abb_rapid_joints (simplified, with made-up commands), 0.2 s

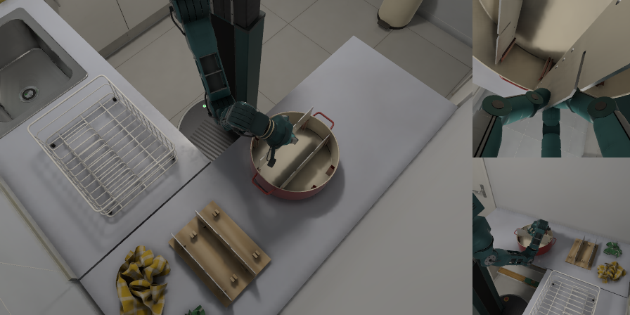R joints -59 39 112 46 -109 -158, 161 434 153, -59 9 -80, -13 -99 -1, 0, tips 0 -9 152, 5 3 151, -6 3 150. Torso joints 588. Base. Camera 654 603 1115, -31 -24 -92, -59 81 -1
MoveAbsJ [-58.8,38.8,111.5,45.8,-108.9,-158.1], v10, fine, tool0;
g_MoveTo 0.0;
Set_thumb [0.0,-9.1,152.3];
Set_index [5.4,3.1,150.7];
Set_middle [-5.5,3.2,150.5];
Set_torso [588.1];
Set_base [0.0,0.0,0.0];

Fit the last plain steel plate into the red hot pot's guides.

MoveAbsJ [-58.6,37.3,112.1,45.7,-108.3,-159.0], v50, fine, tool0;
g_MoveTo 32.2;
Set_thumb [0.0,18.0,133.3];
Set_index [-24.5,-13.8,123.8];
Set_middle [23.4,-13.7,123.6];
